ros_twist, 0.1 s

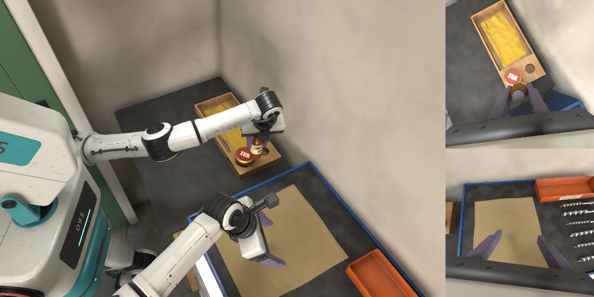R 633 -25 230, 48 11 -87, 21 -98 -1, 98. L 612 345 173, -4 26 -96, 99 14 -1, 41. Camera 522 -339 1014, -2 62 -79, 100 2 -1

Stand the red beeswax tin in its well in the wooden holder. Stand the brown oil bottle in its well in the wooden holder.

right_twist: {linear: {x: 0.000, y: 0.000, z: 0.000}, angular: {x: 0.00, y: 0.00, z: 0.00}}
right_gripper: {position: 0.098}
left_twist: {linear: {x: 0.035, y: 0.079, z: -0.036}, angular: {x: 0.04, y: -0.05, z: -0.73}}
left_gripper: {position: 0.031}
